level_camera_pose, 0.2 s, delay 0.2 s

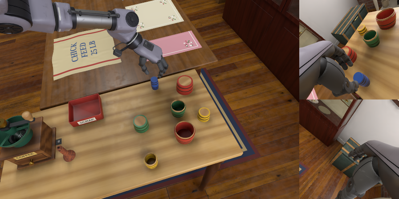R 408 448 196, 0 100 0, 94 0 34, 96, tips 15 -12 123, 26 105 124, 5 106 125, -16 106 122, -40 102 103. L -46 571 541, 0 100 0, -97 0 26, 37, tips 16 -22 124, 23 -74 125, 5 -75 125, -11 -40 65, -27 -38 59. Base. Camera 664, -9 81 58, 99 11 0
R602612299500600500594500534096t500500500i500500500m500500500r500500500l500500500 L488643385500600500403500526037t500500500i500500500m500500500r500500500l500500500 B500500500

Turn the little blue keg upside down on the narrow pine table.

L489647385500600500403500526044t499505500i500498500m500499500r500500501l500500501
